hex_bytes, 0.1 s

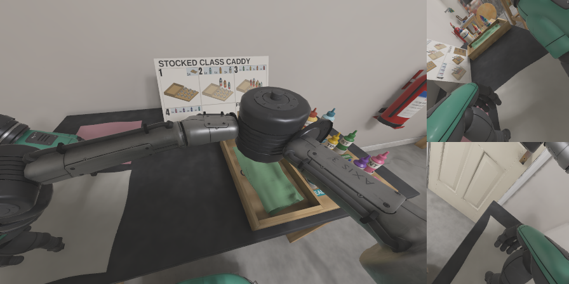R -321 345 50, 1 100 1, -97 1 -23, 47, tips 15 16 124, 21 78 125, 4 78 125, -12 78 121, -28 80 110. L -353 344 223, 1 100 0, -98 1 -22, 47, tips 15 -16 125, 21 -78 125, 4 -78 125, -12 -78 121, -27 -80 109. Base. Head -9 31. Camera 398, 2 69 72, 100 -3 0

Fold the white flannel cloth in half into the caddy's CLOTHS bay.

80183A83E7FE7FA7F781780080080080080080080080080080080080080080080080483B83680080080082A800800800800800800800800800800800800800800800800800800800800
